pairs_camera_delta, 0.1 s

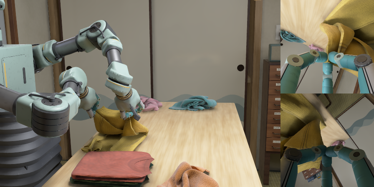R -192 66 1363, 16 47 87, -26 -83 50, 0, tips 0 -10 144, 5 2 142, -6 3 143. L -30 70 1321, 17 47 87, -55 78 -31, 2, tips 0 11 143, 8 -3 142, -8 -4 142. Base. Camera 1290, -3 -98 -20

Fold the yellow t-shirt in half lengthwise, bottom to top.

R: position x=-4 y=+12 z=-14 rotation rx=-0.1 ry=+0.3 rz=-0.1 grip=+11 thumb thumb_x=+0 thumb_y=+17 thumb_z=-10 index index_x=-19 index_y=-9 index_z=-14 middle middle_x=+21 middle_y=-12 middle_z=-16 | L: position x=-4 y=+12 z=-15 rotation rx=-0.4 ry=+0.0 rz=+0.2 grip=+2 thumb thumb_x=+0 thumb_y=-14 thumb_z=-8 index index_x=-19 index_y=+10 index_z=-13 middle middle_x=+20 middle_y=+10 middle_z=-14 | base forward=+0 left=+0 turn_left=+0.0
